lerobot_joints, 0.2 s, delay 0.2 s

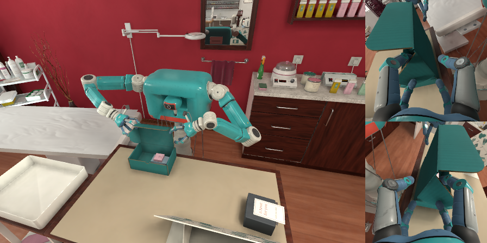R joints 70 83 -74 127 -41 32 -130, 368 -142 181, 2 85 -52, 93 -21 -31, 65, tips 0 -40 123, 39 0 123, 0 39 123, -39 0 123. L joints 30 47 -18 135 -95 68 -84, 351 102 178, 15 -84 -53, -90 -34 29, 65, tips 0 40 123, 40 0 123, 0 -39 122, -40 0 123. Torso joints 396. Base. Camera 1104 426 817, -78 -29 -56, -32 94 -4
{"right_j1.pos": 70.4, "right_j2.pos": 82.9, "right_j3.pos": -73.9, "right_j4.pos": 127.2, "right_j5.pos": -41.2, "right_j6.pos": 32.3, "right_j7.pos": -129.8, "right_grip.pos": 52, "right_thumb_x.pos": 0.0, "right_thumb_y.pos": -39.8, "right_thumb_z.pos": 123.2, "right_index_x.pos": 39.4, "right_index_y.pos": 0.0, "right_index_z.pos": 122.8, "right_middle_x.pos": 0.0, "right_middle_y.pos": 39.1, "right_middle_z.pos": 122.5, "right_ring_x.pos": -39.3, "right_ring_y.pos": 0.0, "right_ring_z.pos": 123.2, "left_j1.pos": 29.5, "left_j2.pos": 46.7, "left_j3.pos": -18.0, "left_j4.pos": 135.5, "left_j5.pos": -95.2, "left_j6.pos": 67.9, "left_j7.pos": -83.8, "left_grip.pos": 52, "left_thumb_x.pos": 0.0, "left_thumb_y.pos": 39.7, "left_thumb_z.pos": 123.1, "left_index_x.pos": 40.0, "left_index_y.pos": 0.0, "left_index_z.pos": 123.2, "left_middle_x.pos": 0.0, "left_middle_y.pos": -38.9, "left_middle_z.pos": 122.3, "left_ring_x.pos": -39.6, "left_ring_y.pos": 0.0, "left_ring_z.pos": 123.2, "t1.pos": 395.8, "forward.pos": 0.0, "left.pos": 0.0, "turn_left.pos": 0.0}

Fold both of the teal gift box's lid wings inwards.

{"right_j1.pos": 62.2, "right_j2.pos": 76.3, "right_j3.pos": -66.7, "right_j4.pos": 120.7, "right_j5.pos": -33.4, "right_j6.pos": 37.7, "right_j7.pos": -145.7, "right_grip.pos": 54, "right_thumb_x.pos": 0.0, "right_thumb_y.pos": -39.9, "right_thumb_z.pos": 123.2, "right_index_x.pos": 36.7, "right_index_y.pos": 0.0, "right_index_z.pos": 122.2, "right_middle_x.pos": 0.0, "right_middle_y.pos": 41.6, "right_middle_z.pos": 123.2, "right_ring_x.pos": -39.6, "right_ring_y.pos": 0.0, "right_ring_z.pos": 123.3, "left_j1.pos": 27.7, "left_j2.pos": 42.4, "left_j3.pos": -18.8, "left_j4.pos": 129.0, "left_j5.pos": -88.3, "left_j6.pos": 64.8, "left_j7.pos": -100.9, "left_grip.pos": 55, "left_thumb_x.pos": 0.0, "left_thumb_y.pos": 39.1, "left_thumb_z.pos": 123.0, "left_index_x.pos": 36.2, "left_index_y.pos": 0.0, "left_index_z.pos": 123.0, "left_middle_x.pos": 0.0, "left_middle_y.pos": -42.8, "left_middle_z.pos": 123.3, "left_ring_x.pos": -40.3, "left_ring_y.pos": 0.0, "left_ring_z.pos": 123.2, "t1.pos": 395.7, "forward.pos": 0.0, "left.pos": 0.0, "turn_left.pos": 0.0}
